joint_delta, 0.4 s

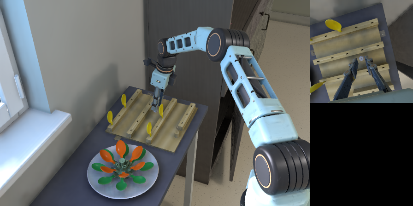R joints 55 68 18 57 -12 50 -41, 529 -475 45, 17 0 -99, 0 -100 0, 27. Torso joints 371. Base. Camera 81 586 968, 31 -72 -62, -92 -39 0

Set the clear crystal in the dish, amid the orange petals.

R494527497480499491498500 B500500500
